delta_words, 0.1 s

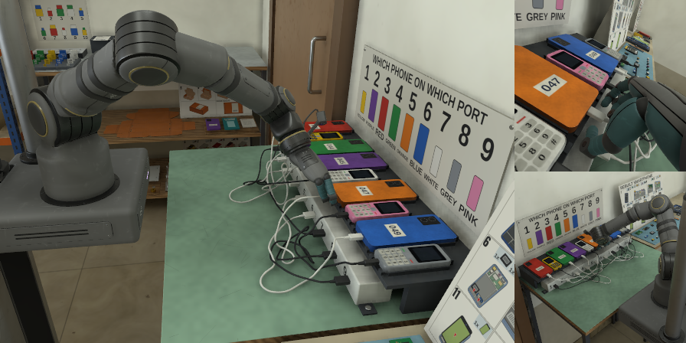R 150 436 716, 41 91 4, 19 -4 -98, 22, tips 14 16 90, 14 63 91, 5 36 61. Base. Camera 502, 1 46 89, 100 -1 0

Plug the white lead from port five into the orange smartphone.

R left 1 up 1 open 1t500500500i500500500m500500501 B500500500
